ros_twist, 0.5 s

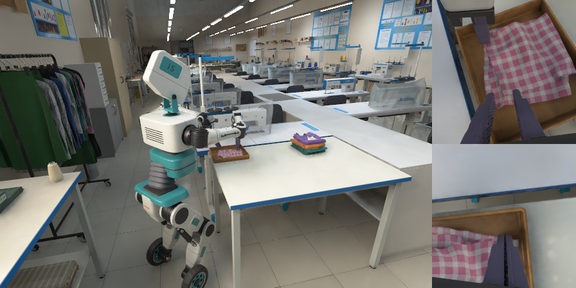R 614 -66 25, 8 6 -100, 61 -79 0, 2. L 502 31 55, 27 -34 -90, -78 -62 0, 32. Base. Camera -742 -1076 743, 69 63 -37, 66 -75 -5

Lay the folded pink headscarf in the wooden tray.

right_twist: {linear: {x: 0.000, y: 0.000, z: 0.000}, angular: {x: 0.00, y: 0.00, z: 0.00}}
right_gripper: {position: 0.000}
left_twist: {linear: {x: -0.068, y: -0.001, z: 0.101}, angular: {x: 0.00, y: 0.01, z: 0.22}}
left_gripper: {position: 0.032}
cmd_vel: {linear: {x: 0.000, y: 0.000}, angular: {z: 0.000}}
